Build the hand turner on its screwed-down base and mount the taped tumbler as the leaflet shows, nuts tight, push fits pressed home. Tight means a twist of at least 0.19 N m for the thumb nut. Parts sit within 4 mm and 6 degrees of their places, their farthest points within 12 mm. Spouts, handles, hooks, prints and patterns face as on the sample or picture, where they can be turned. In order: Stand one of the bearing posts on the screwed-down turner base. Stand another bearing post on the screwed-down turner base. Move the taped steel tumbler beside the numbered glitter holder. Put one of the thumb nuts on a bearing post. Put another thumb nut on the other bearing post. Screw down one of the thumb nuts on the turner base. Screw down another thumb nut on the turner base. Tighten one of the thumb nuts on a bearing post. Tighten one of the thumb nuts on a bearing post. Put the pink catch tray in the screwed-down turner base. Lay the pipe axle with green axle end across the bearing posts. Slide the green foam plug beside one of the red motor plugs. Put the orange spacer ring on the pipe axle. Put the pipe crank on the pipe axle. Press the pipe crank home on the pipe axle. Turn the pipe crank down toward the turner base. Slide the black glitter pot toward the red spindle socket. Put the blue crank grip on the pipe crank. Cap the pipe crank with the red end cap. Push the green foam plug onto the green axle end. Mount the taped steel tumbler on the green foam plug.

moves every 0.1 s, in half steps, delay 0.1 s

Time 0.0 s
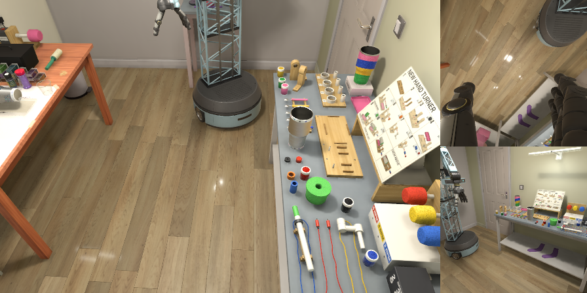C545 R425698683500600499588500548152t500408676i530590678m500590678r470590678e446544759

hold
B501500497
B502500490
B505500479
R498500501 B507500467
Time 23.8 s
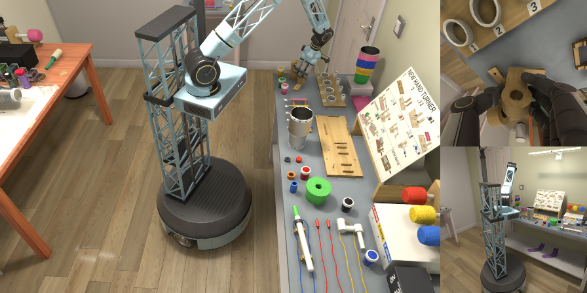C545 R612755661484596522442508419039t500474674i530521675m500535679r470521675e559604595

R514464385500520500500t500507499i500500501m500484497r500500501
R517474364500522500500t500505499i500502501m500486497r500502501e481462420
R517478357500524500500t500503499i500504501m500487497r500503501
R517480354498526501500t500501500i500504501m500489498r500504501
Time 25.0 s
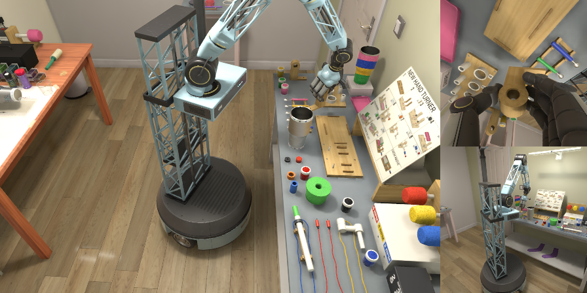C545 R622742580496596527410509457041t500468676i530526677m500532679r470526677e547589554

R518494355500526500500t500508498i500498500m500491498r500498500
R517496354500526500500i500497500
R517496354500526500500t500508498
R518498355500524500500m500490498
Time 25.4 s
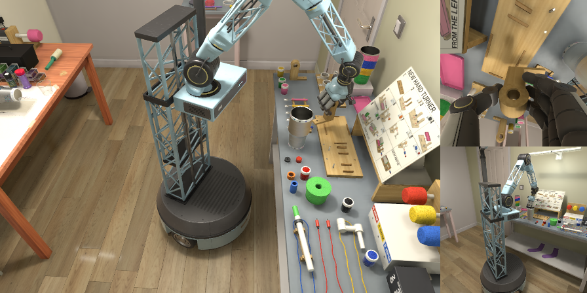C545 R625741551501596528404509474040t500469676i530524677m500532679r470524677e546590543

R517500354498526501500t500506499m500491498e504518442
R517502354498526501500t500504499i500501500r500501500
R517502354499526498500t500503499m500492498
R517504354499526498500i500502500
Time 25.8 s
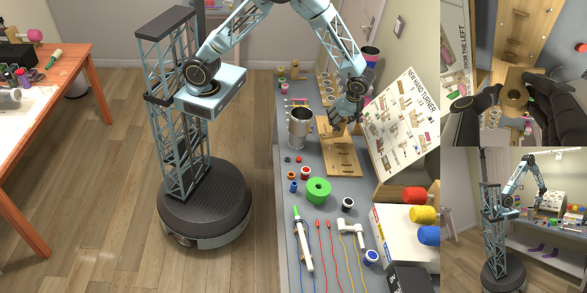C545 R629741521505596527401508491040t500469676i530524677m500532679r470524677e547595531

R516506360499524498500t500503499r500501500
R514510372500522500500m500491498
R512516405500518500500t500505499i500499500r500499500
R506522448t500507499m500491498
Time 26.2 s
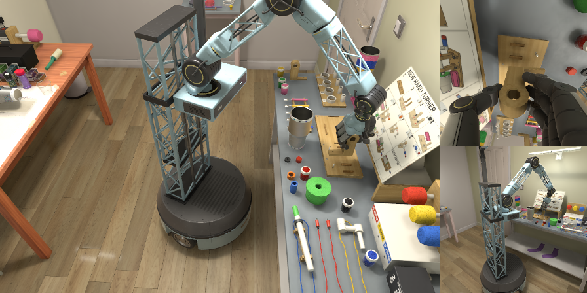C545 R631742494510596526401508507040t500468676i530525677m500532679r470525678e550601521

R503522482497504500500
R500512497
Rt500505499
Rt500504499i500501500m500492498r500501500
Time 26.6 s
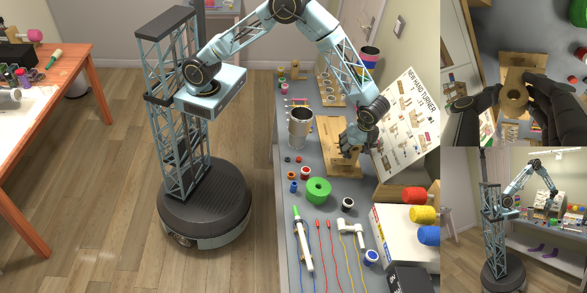C545 R632746490510596525401508510040t500469676i530524677m500532679r470524677e552603520

Rt500503499
R500500500t500502499i500502500m500493498r500502500
R502504496501498502500
R502508493501498504500t500503499
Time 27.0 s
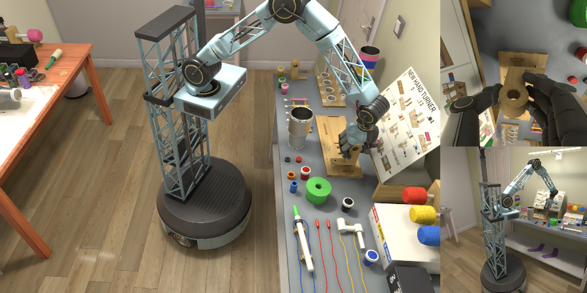C545 R632746490510596525401508510040t500468676i530526677m500532679r470525677e552604520

R502512493501498504500t500506499i500499500m500492498r500499500
R500512497t500509498i500497500m500491498r500498500
R500510500m500490498r500497500
R500506500
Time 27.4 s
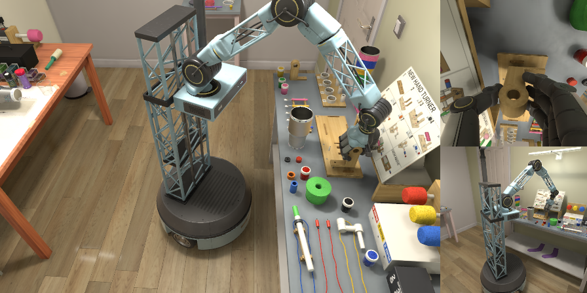C545 R632748489508596526401506509040t500469676i530524677m500532679r470524677e554606519

R500504500t500506499m500491498r500499500
Rt500504499i500501500m500492498r500501500
Rt500502499i500502500r500502500
Ri500503500m500493498r500503500
Rt500502499
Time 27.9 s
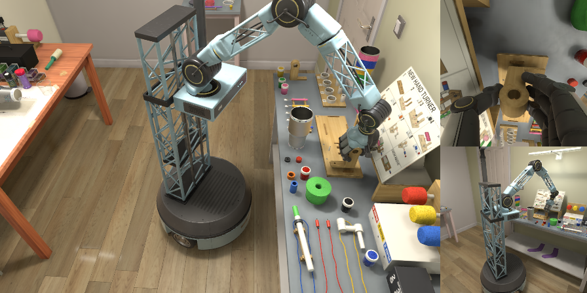C545 R632749489508596526401506509040t500469676i530524677m500532679r470524677e554606519

R500504500501500502500r500501500
R500512500t500506499i500499500m500492498r500499500
R500520500503500500500t500509498i500497500m500491498r500497500
R500522500t500510498m500490498
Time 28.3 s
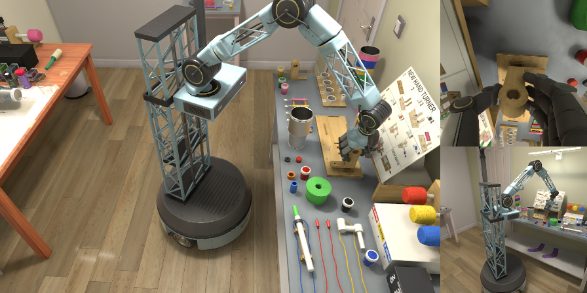C545 R633751489507596526401505509040t500468676i530525677m500532679r470525677e555608518

R500520500t500509498
R500514500t500506499m500491498e502510490
R500510500t500504499i500501500m500491498r500501500e501506492
Rt500502499i500502500m500492498r500502500e501502494
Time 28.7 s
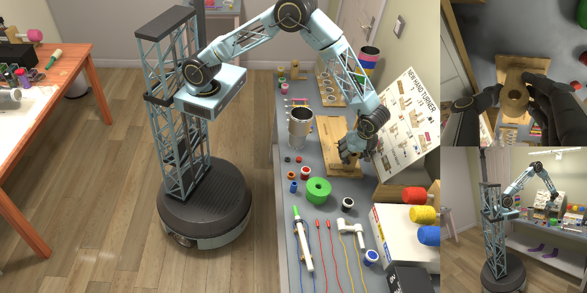C545 R633754489508596527401505509040t500470676i530523677m500533679r470523677e556610516

hold
Rt500501499i500502500m500493498r500502500
hold
Rt500503500m500494499
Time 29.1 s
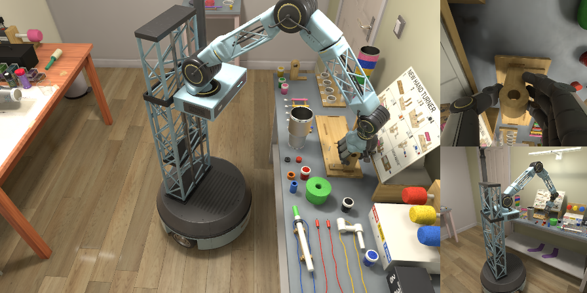C545 R632755489508596527401505509041t500468676i530526677m500532679r470526678e556610516

Rt500501500i500499500m500498500r500499500
Rt500501500m500501500
Rt500499500i500501500r500501500
Rm500501500
Rt500498500i500502500m500501500r500502500
Rt500496500i500504500m500503500r500504500
Rt500493500i500509500m500506499r500509500
Rt500491500i500512500m500508499r500512500
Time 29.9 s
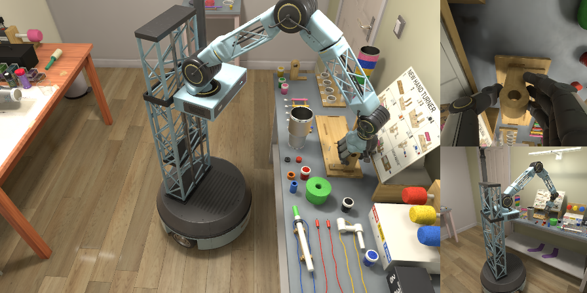C545 R633755489508596527401505509047t500466676i530528677m500536679r470528678e556610516

Rt500492500i500511500r500511500
Rm500502500
R499486498r500504500
R497454490m500499500
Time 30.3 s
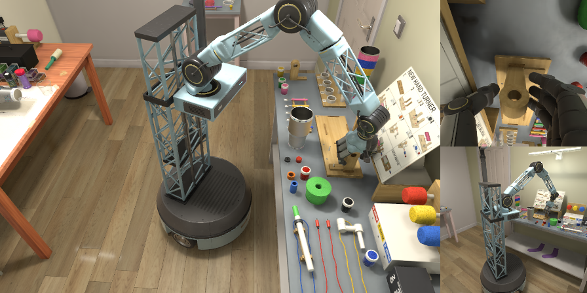C545 R633755489508596527401505509061t500458676i530540678m500542678r470540678e556609516

R493428498500496500500
R487426529497488500500
R483448574496480498500
R480474615496472498500
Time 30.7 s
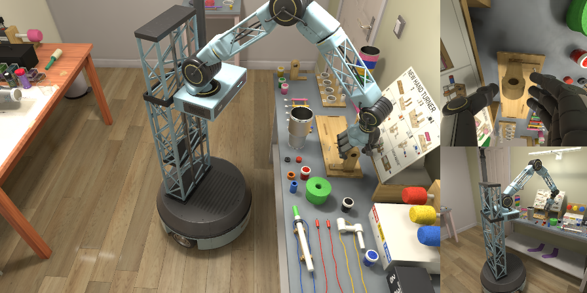C545 R631742492507596526400506504061t500457676i530540678m500541678r470541678e550600522

R477494638495466497500
R477502651495464497500
R477500651493464498500e484466562
R477500648493464498500e486472561
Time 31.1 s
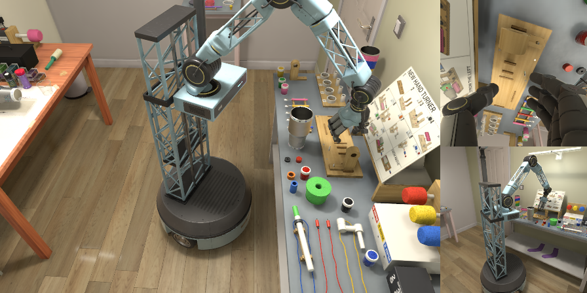C545 R626741519504597524402508481061t500457676i530540678m500541678r470541678e546592535

R477502648495464497500
R478502650496464498500
R477500651496464498500
R477500648495466497500
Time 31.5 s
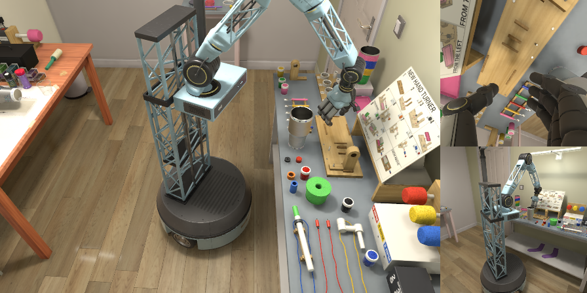C545 R622741549500598520410509457061t500457676i530540678m500541678r470541678e544588548

R476500647495466497500
R477500648495464497500
R477502648495464497500
R477502648495464497500e499498565
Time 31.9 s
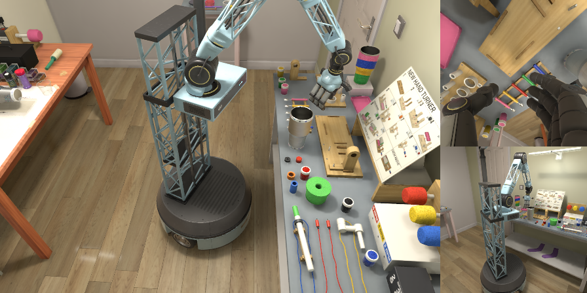C545 R618741579498599515424508436061t500457676i530540678m500541678r470541678e543586563

R477500648495466497500e499502565
R477500648495466497500
R477502648495464497500
R476502650495464497500
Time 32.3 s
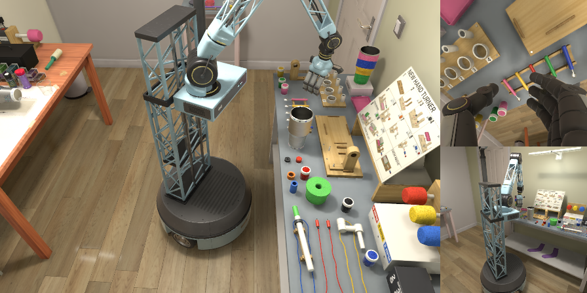C545 R613742608497599510441507420061t500457676i530540678m500541678r470541678e543586577

R477502648495464497500
R477502648496466495500
R477502648496466495500
R476502647495466497500e506524573
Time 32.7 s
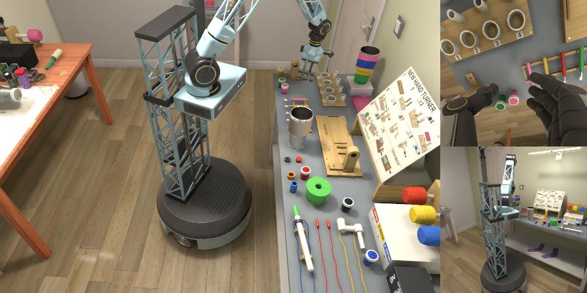C545 R609742638498600506463505407061t500457676i530540678m500541678r470541678e543590593

R477500646495466497500
R479502641495466497500
R479502626496470495500
R485502592497478497500
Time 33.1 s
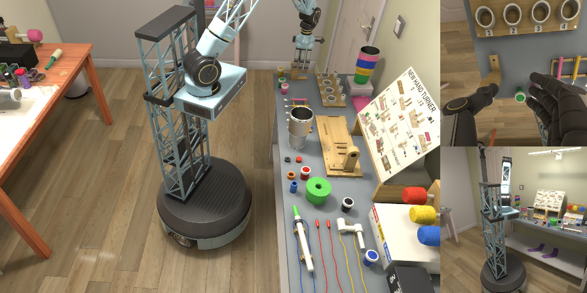C545 R604743667499600501486501401061t500457676i530540678m500541678r470541678e544596608

R490500554499486498500
R497498521
hold
R500500497
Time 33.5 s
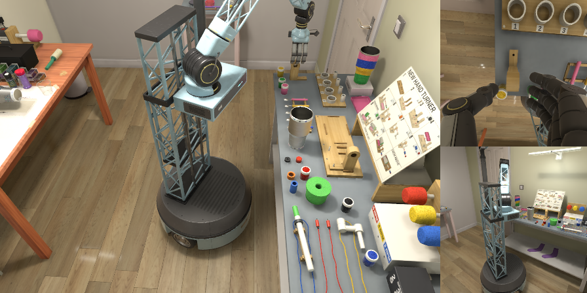C545 R603743677500600499495499400061t500457676i530540678m500541678r470541678e544598613

hold
R500502500t500501500m500499500r500500501
R500520500t500505500i500496501m500495500r500496501
R501546502502500499500r500495500
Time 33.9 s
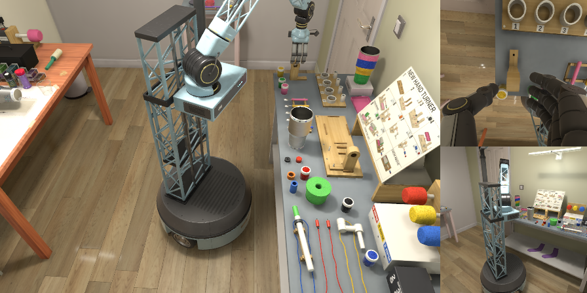C545 R603743677500600500494500400060t500457676i530540678m500541678r470541678e544598613

R503566503t500501500i500500501m500499500r500499500
R501566502t500507498i500497499m500496499r500496499
R498554501t500501500i500499500m500499500r500499500
R499542498t500506499i500496499m500496499r500496499
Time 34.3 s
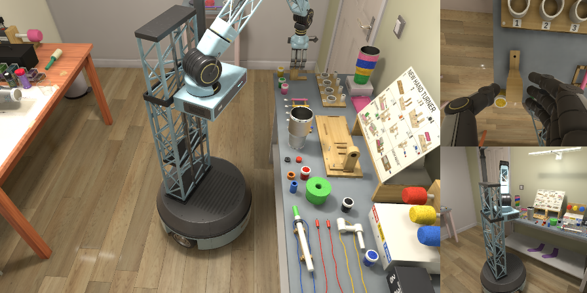C545 R603755678500600500494500400051t500462675i530537678m500537678r470537678e549605617

R499530498t500499501i500499500m500499500r500499500
R500518500
R500508500e509506495
Rt500499500e508502494
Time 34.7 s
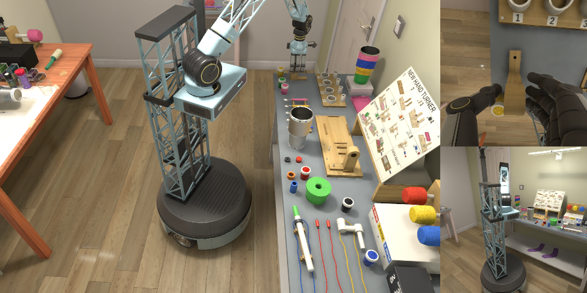C545 R603761678500600500494500400049t500463676i530535678m500535678r470535678e551607619

hold
hold
hold
hold
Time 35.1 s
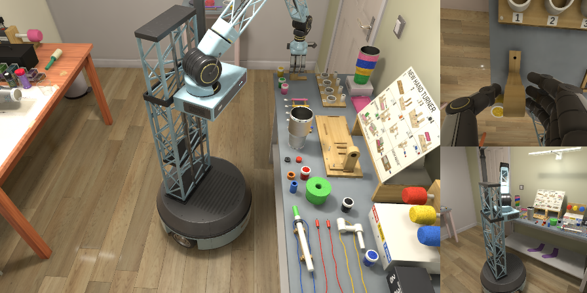C545 R603761678500600500494500400050t500462676i530535678m500535678r470535678e551607618

R499498498500502500500t500501500i500499500
Rt500505500i500496500m500496500r500496500
Rt500508500i500492500m500493500r500492500
R500500500t500511500i500490500m500490500r500490500
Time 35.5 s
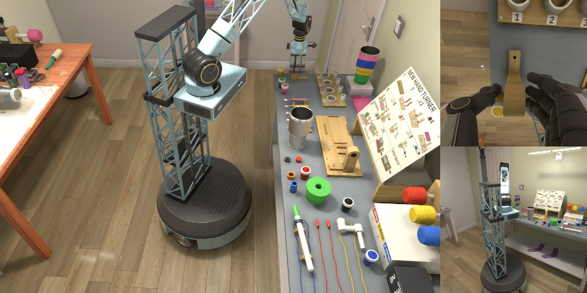C545 R603761678500600500493500400043t500466676i530532678m500532678r470532678e551607618

Rt500511500i500489500m500489500r500489500
Rt500503499i500499500m500499500r500499500
Rt500509497i500496499m500496499r500496499
Rt500514495i500494498m500493498r500494498
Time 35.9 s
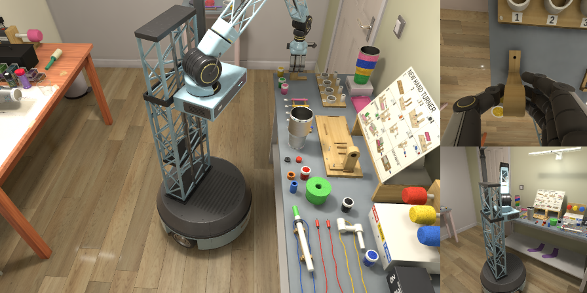C545 R603761678500600500493500400029t500474675i530525678m500526678r470525678e551607618

Rt500518493i500491497m500490497r500491497
R502486496500498500500t500515495m500489497
R501462489500494500500t500514495i500495499m500487496r500491497
R507446461500478500500m500486496r500490498
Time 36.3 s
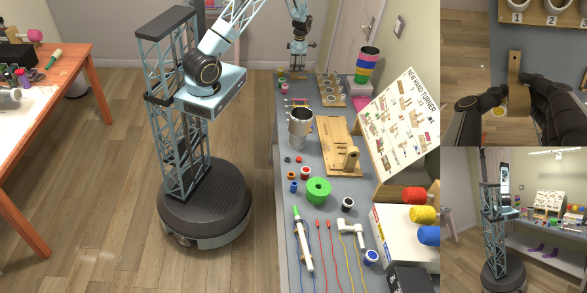C545 R603758677500600500495500400024t500479674i530516675m500526678r470523677e550605617

R515450418501454502500t500508498i500501501m500489497r500493499
R523464383501436502500
R525474373501430502500t500511497i500501501m500488497r500492498
R523478377500430500500t500513495i500499499m500487496r500492497
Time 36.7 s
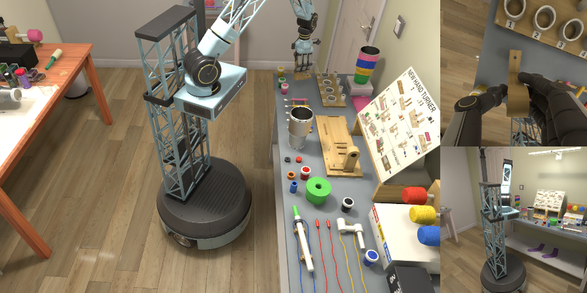C545 R607750657500600501533501405025t500478675i530517676m500526678r470523678e551598599

R523482380500432500500i500498499r500492497
R523482380500434500500t500513495m500486496r500491497e509484397
R521484381498434501500t500513496
R521484381498434501500t500512496
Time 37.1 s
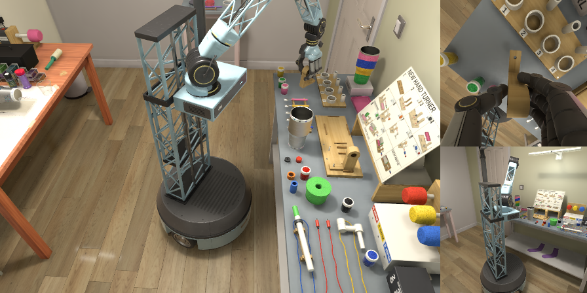C545 R611747633501600501572500430025t500478675i530515675m500526678r470523678e552594579

R523486383498434501500m500487496
R524486382500436500500i500500501
R524488382501434502500
R524490382501434502500e496504397
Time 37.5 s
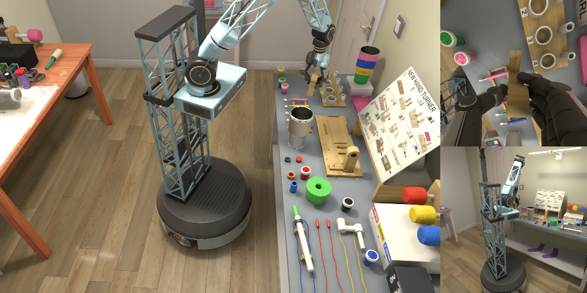C545 R616744610501600501595500469025t500478675i530515676m500526678r470523678e551592560

R523492380498434501500t500511496m500488497r500492498e495508400
R523492380500434500500
R524492382500432500500t500510497i500501500
R526494377500432500500r500493498
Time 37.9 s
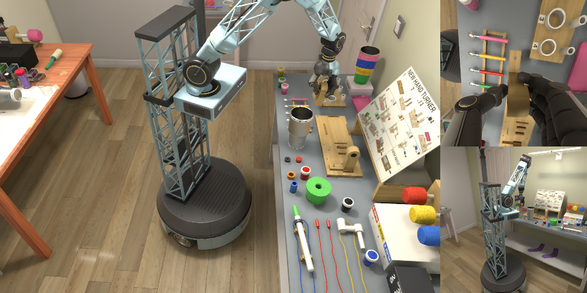C545 R620743586500600501599500515025t500478675i530515676m500526678r470523678e550594540

R526496375500430500500t500509497
R528498371500426500500m500489497
R528498368500426500500t500509497i500501500e483534395
R528500371500426500500r500494498e482538396
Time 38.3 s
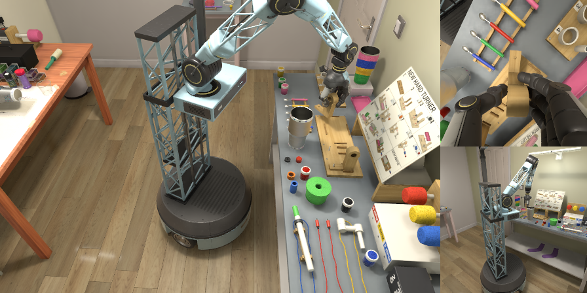C545 R626742560500600501580500561025t500478675i530516676m500526678r470523678e546599520

R528502371499428498500e481542402
R528502373499428498500t500508497e479544408
R528502373499428498500e479548411
R528506376500430500500t500509497e480552416
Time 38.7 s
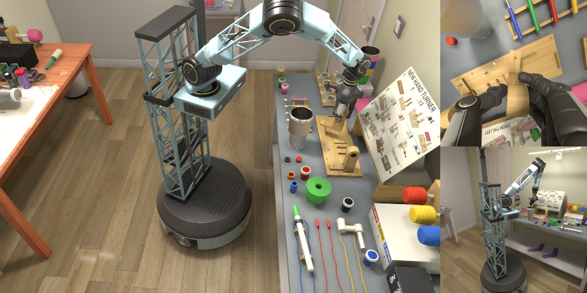C545 R631742534500600500541500591025t500477675i530517676m500526678r470522678e542608500

R526510383500434500500e485554425
R518520421498454501500e494544448
R508526462497476500500
R502520493
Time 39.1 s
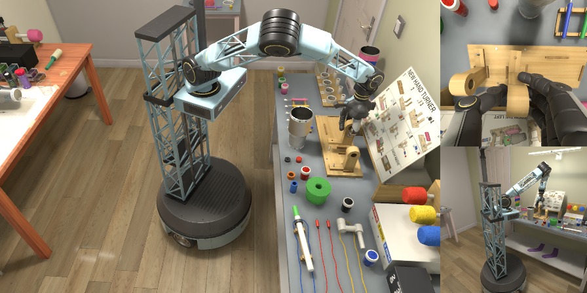C545 R635746517499600500508500600025t500477675i530517676m500526678r470522678e540617488

R501508502499498498500
hold
hold
hold
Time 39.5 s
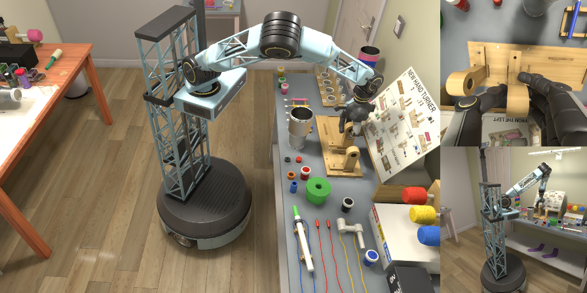C545 R635747517500600500507500600025t500477675i530517676m500526678r470522678e541617488

R496504498503500500500
R493508498508498501500
R492512496510496502500
R493512498508496501500
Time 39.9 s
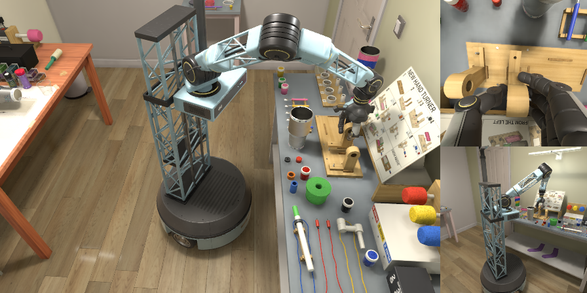C545 R634748517499600504506496600025t500477675i530517676m500526678r470522678e540619486

R497512500506498501500
R497510500
R500506500
R500506500
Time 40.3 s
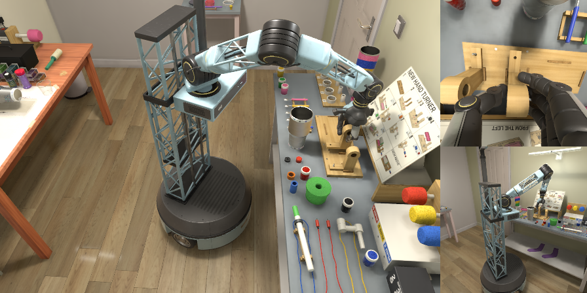C545 R633751517499600506505494600025t500477675i530517676m500526678r470522678e539621484

hold
hold
hold
R498508501
R500516500500498500500
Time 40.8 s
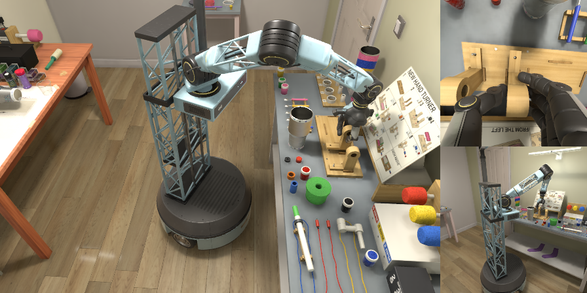C545 R633751517499600506505494600025t500477675i530517676m500526678r470522678e540622484

R500522500
R500520500
R498518501
R500514500
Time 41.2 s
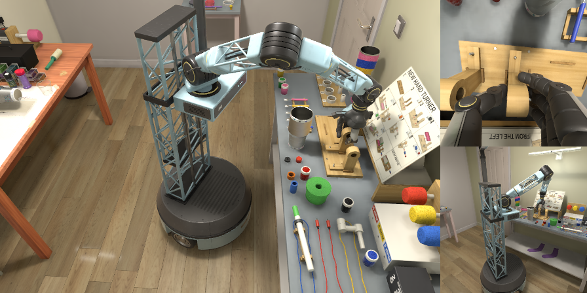C545 R633755517499600506504494600025t500477675i530517676m500526678r470522678e541624483

hold
hold
hold
hold
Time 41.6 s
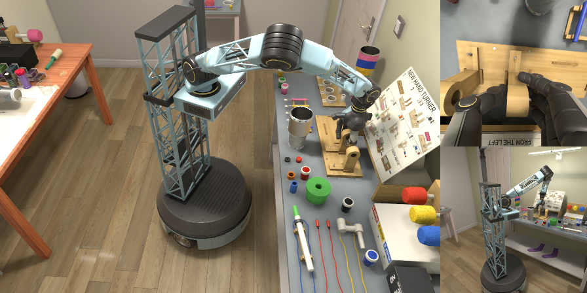C545 R633757517499600506504494600025t500477675i530517676m500526678r470522678e542625483

Rt500505499m500494498r500497499
Rt500499500m500499500r500499500
Ri500501500m500501500r500501500
hold
Rt500499500i500502500m500501500r500501500
Ri500502500m500501500r500502500
Rt500495500i500506501m500505500r500505500
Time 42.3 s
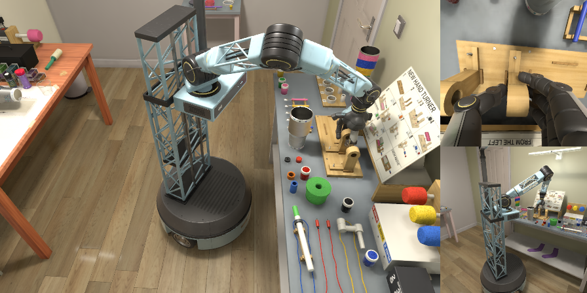C545 R633757517499600506505494600029t500475675i530518676m500528679r470524678e542625483

Rt500491500i500512501m500508499r500510500
Rt500488500i500516501m500510499r500512500
Ri500513501m500506499r500508500
R499494498t500498500i500503501m500498500r500499500
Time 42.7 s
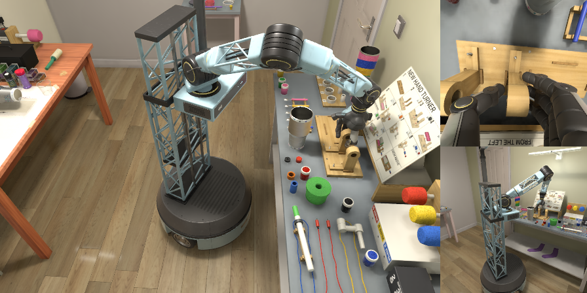C545 R633757517499600506504494600046t500466676i530530677m500536678r470534678e542625483

R499476498t500498500i500502501m500499500r500499500
R496448498t500495500i500505500m500503500r500503500
R484414503498504504500t500492500i500509500m500508500r500508500e466454510
R461398509496510508500t500489500i500511500m500511500r500511500
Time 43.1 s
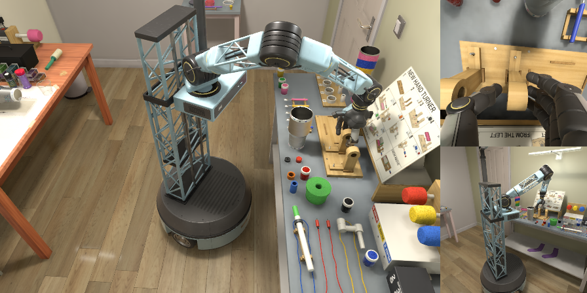C545 R633750516499600506505494600051t500462676i530536678m500537678r470536678e538619484

R427402524493522514500t500488500i500512500m500511500r500512500
R398420537491534518500t500487500i500512500m500512500r500512500e444412549
R386438544489544515500t500487500i500512500m500512500r500512500e438416551
R387450542489548509500t500487500i500512500m500512500r500512500e432416556
